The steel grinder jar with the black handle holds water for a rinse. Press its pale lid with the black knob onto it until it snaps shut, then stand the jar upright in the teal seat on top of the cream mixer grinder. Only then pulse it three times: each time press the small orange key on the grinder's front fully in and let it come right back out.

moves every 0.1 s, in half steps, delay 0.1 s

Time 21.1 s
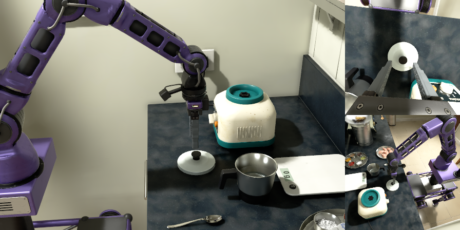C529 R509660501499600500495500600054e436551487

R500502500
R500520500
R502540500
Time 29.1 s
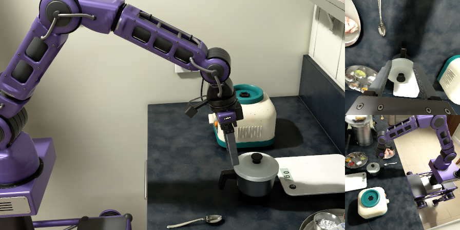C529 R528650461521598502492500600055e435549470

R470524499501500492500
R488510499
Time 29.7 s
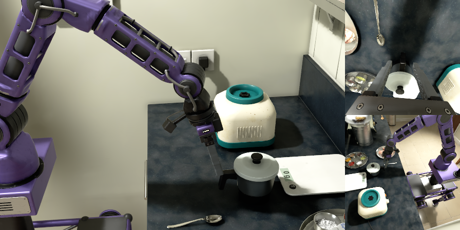C529 R523654461526596502492500600055e433548469

R518572500
R518572500
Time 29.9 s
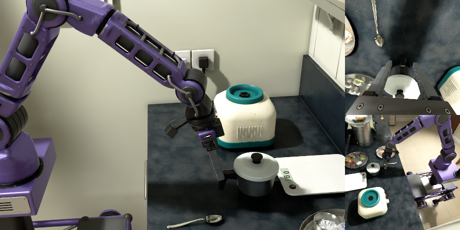C529 R525661461526597502492500600055e438551469

R516560502
R512542501
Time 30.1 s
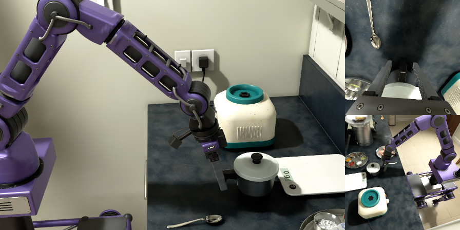C529 R526669461526597502492500600055e442555468

R506520501
hold
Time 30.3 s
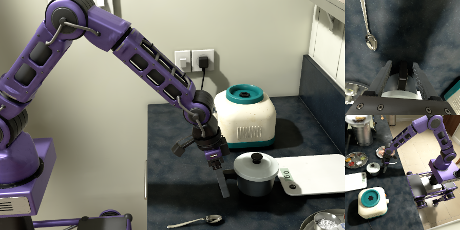C529 R527673461526597502492500600055e444556468

hold
R500500500500500500460
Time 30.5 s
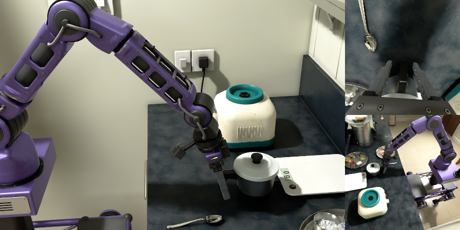C529 R528673461526597502492500600055e444556468

R500500500500500500460
R500500500500500500460
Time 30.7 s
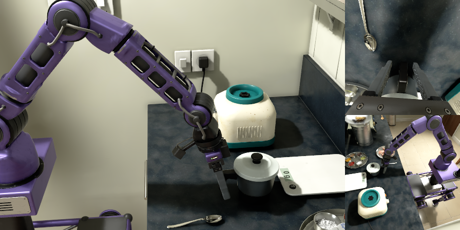C529 R528673461526597502492500600043e444556468

R500498500500500500464
hold
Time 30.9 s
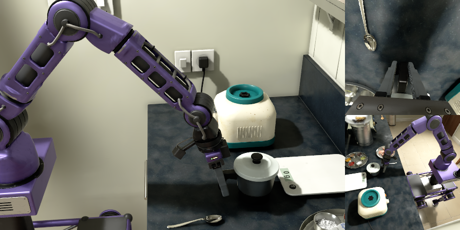C529 R528673461526597502492500600018e444556468

hold
hold
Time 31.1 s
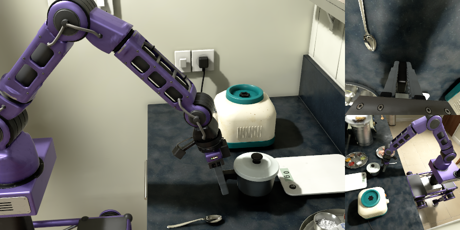C529 R528673461526597502492500600018e444556468

hold
R502472504
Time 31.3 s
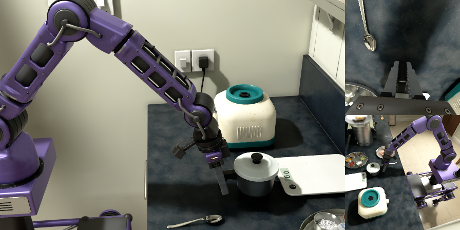C529 R528673461526597502492500600018e444556468

R500442514
R504418535
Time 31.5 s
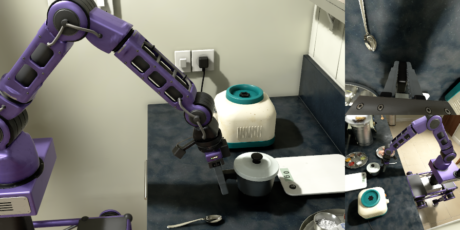C529 R528670462525597502492500600018e441554469

R504410553500498498500
R505406563
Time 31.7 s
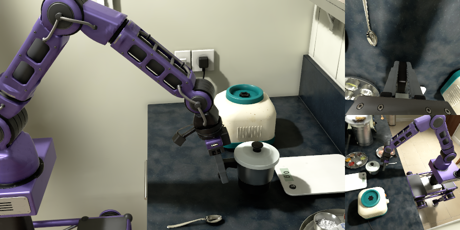C529 R528661466525597502492500600018e437551472

R502408567
R504414569
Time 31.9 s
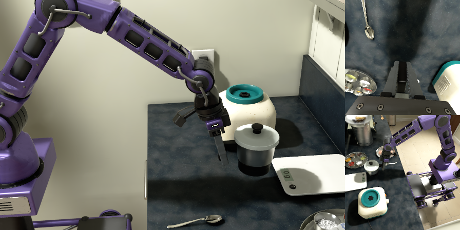C529 R528651473525597502491500600018e434548475

R504420573
R505428583
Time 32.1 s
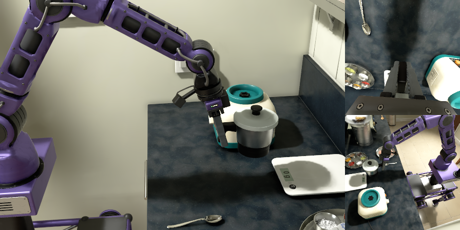C529 R528642481525597502491500600018e431546478

R503438593
R505452599
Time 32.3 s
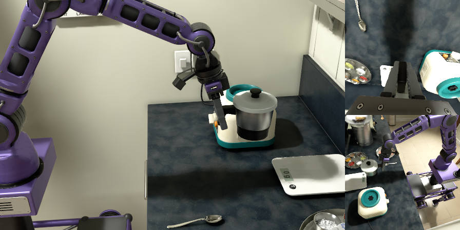C529 R529635490525597502492500600018e430546482

R504462603
R506474605
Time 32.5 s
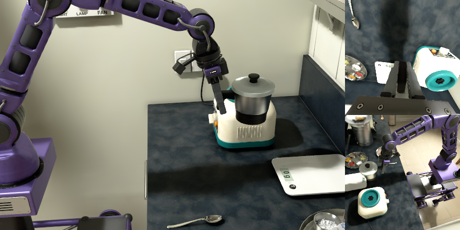C529 R529630501524597502492500600018e430547485

R506482607
R506492609
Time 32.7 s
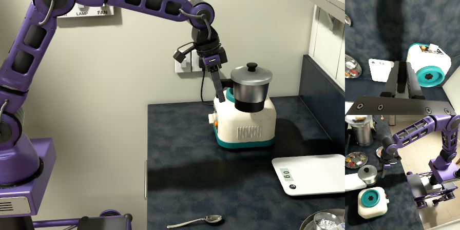C529 R529628512524597502492500600018e432548490

R504496605
R502500589
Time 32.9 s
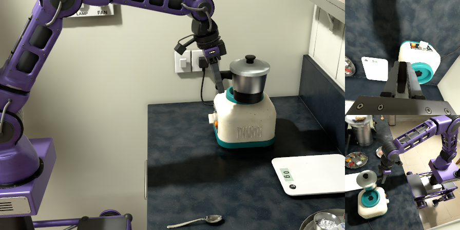C529 R530627524524597502491500600018e434551495

R503500565
R502498534
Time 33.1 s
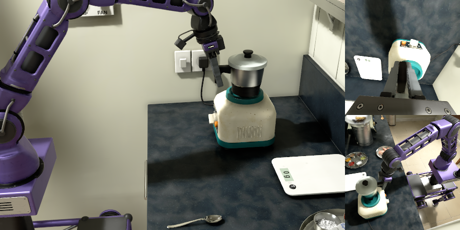C529 R530628533524597502491500600018e435553498

R501496512
R500496500
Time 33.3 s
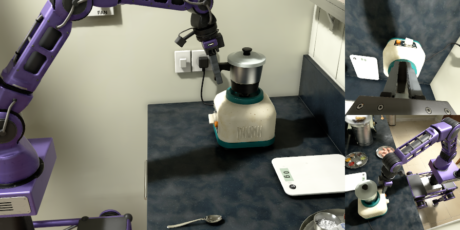C529 R530628536524597502491500600018e436553499

R500498500500498496500
hold
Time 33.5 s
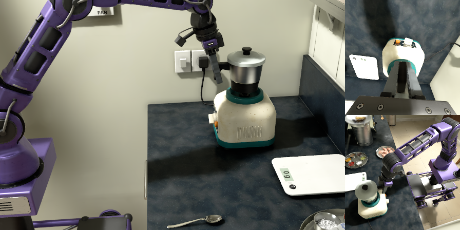C529 R530628536525597502491500600018e435553499

hold
R502510502
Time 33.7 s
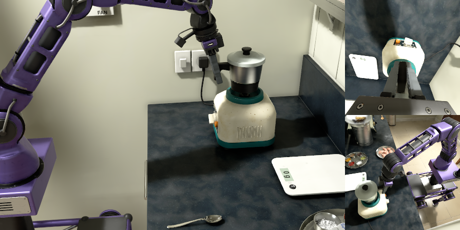C529 R530628536525597502490500600018e435553499

R504522502
R502528502
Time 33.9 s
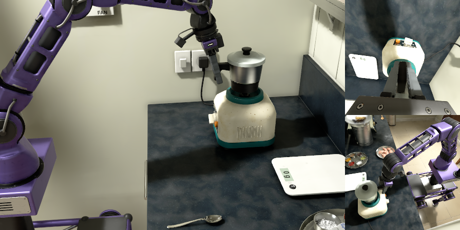C529 R530629536525597502490500600018e436554499

R502524500
R500522500
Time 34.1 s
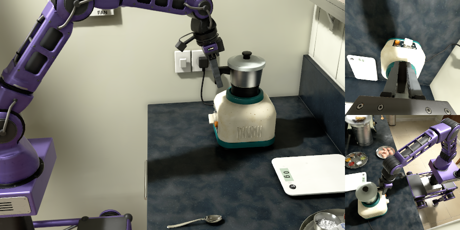C529 R531633537525597502490500600018e436554499

R500520500
R500510500
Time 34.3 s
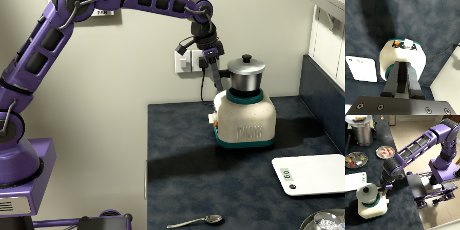C529 R531635537525597502490500600018e436554500

hold
hold
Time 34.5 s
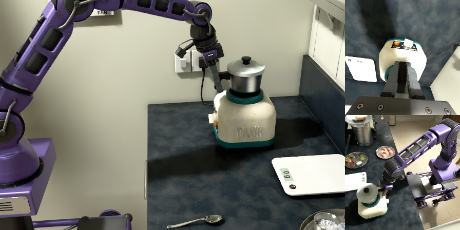C529 R531636537526596503491500600018e436554500

R500506500500500502536
hold
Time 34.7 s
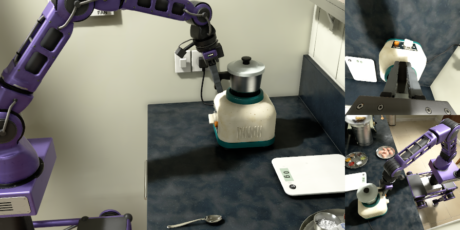C529 R531636537526596503491500600018e437554500

hold
hold
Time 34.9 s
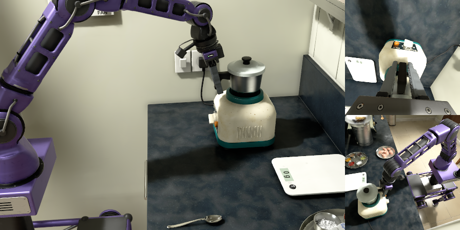C529 R531637537525597503491500600041e437555500

hold
hold
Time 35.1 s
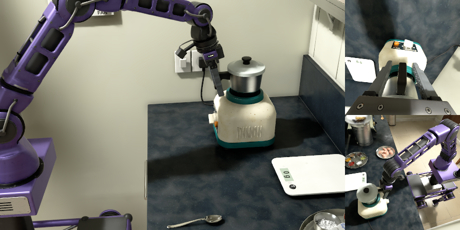C529 R531636537525597503491500600054e437555500

R484494498
R458484495
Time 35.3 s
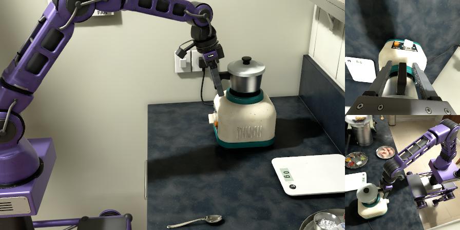C529 R531636537525597503491500600054e436554499

R443488487501502494460
R446508480500502484460
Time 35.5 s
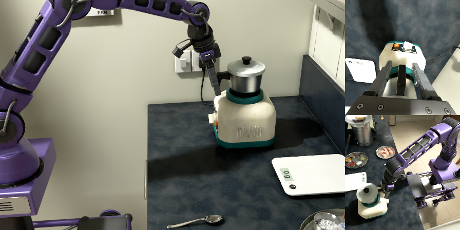C529 R525634536526596503491500600054e430549498

R463538476501502476460
R487564474501504472467
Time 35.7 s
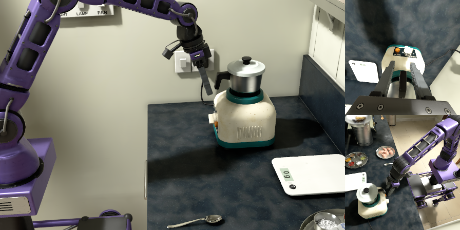C529 R520637533533594503492500600026e423545496

R505572476503504474500
R510560483502502480500
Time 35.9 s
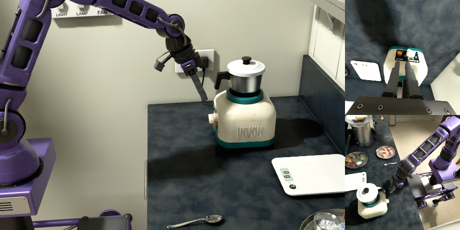C529 R519644531543590502493501600014e422545497

R507538489501502488500
R504518496
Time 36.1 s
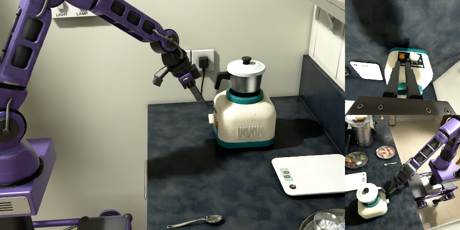C529 R520650529549587503494500600000e422546499

hold
hold
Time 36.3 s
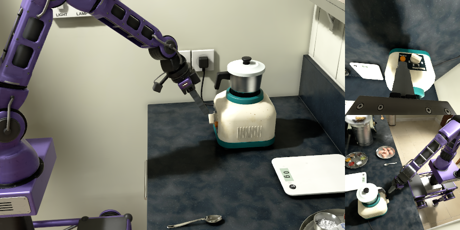C529 R521651529550587503495500600000e423546500

hold
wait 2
R500532500
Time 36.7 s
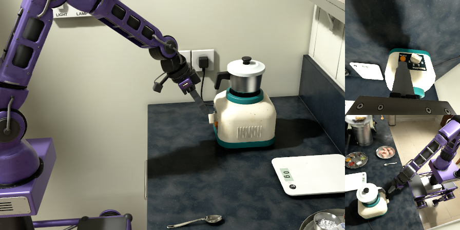C529 R521651529550587503495500600000e423546500

R502562500
R508562503
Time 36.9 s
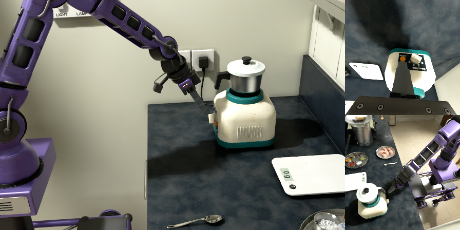C529 R521656529550587503495500600000e425548502

R514538502
R520518500
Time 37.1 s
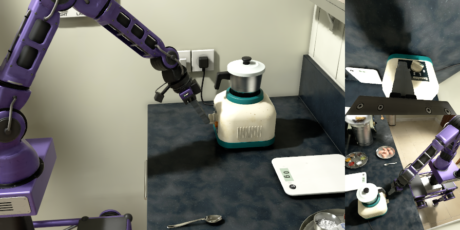C529 R522662529550587503495500600000e428550504

R524506501
R520502500
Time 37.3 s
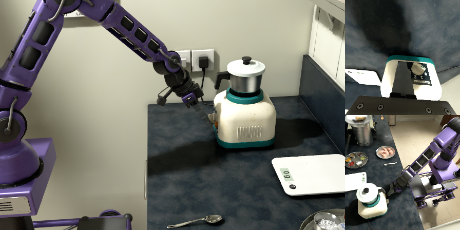C529 R524663529550587503495500600000e430552504

R514502500
R510500501
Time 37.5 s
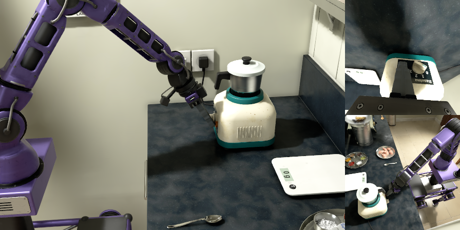C529 R526664529549587503495500600000e431552504

hold
hold
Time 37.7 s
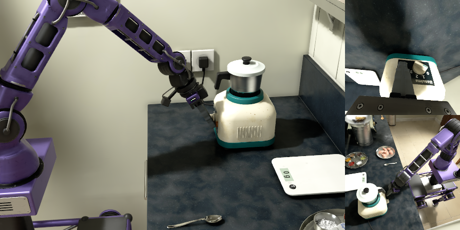C529 R526664529549587503495500600000e432553504

R506496501
R492496499
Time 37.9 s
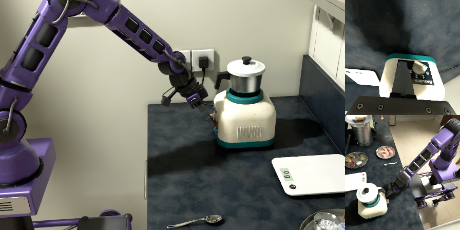C529 R526664529549587503495500600000e432553504

R480494498
R480496500
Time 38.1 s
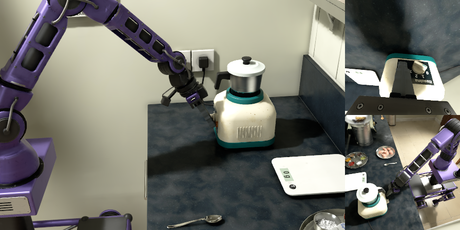C529 R525663529549587503495500600000e430551504

hold
R508502499
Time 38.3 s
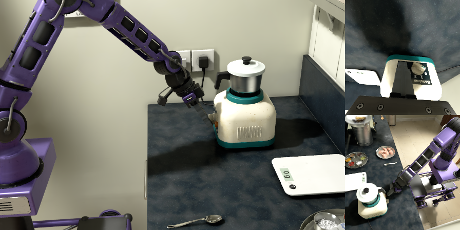C529 R523663529550587503495500600000e429551505

R520500500
R520502500
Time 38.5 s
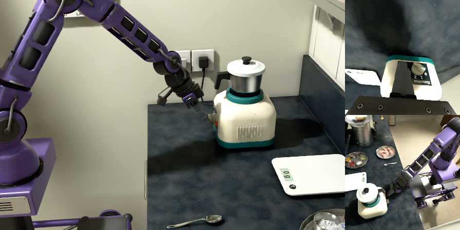C529 R524663529550587503495500600000e430552504

R514502502
R510500501
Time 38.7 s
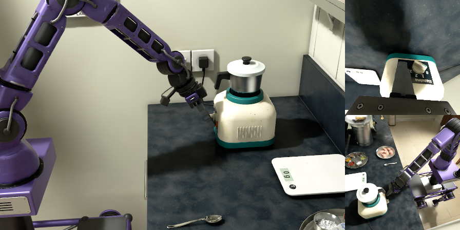C529 R526663529549587503495500600000e431552504

hold
hold
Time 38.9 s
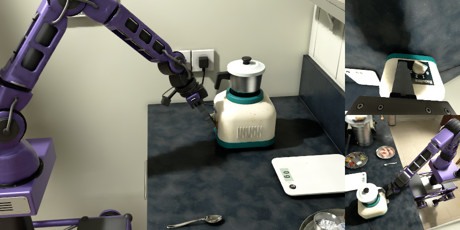C529 R526664529549587503495500600000e432553504

R506496501
R492496499
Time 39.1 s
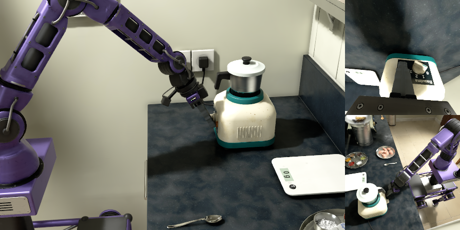C529 R526664529549587503495500600000e431552504

R480496498
R480498500
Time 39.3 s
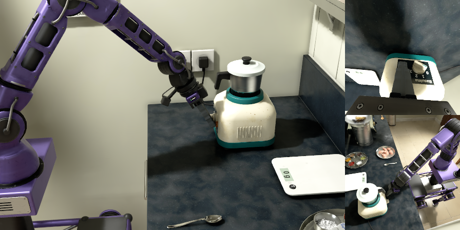C529 R525663529549587503495500600000e430551504

hold
R508500501
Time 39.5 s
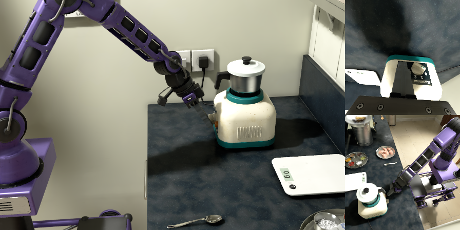C529 R523663529550587503495500600000e429551505

R520500500
R520502500
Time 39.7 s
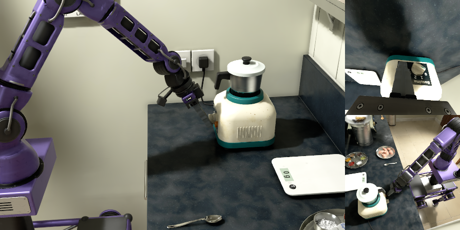C529 R524663529550587503495500600000e430552504

R514502500
R510500501
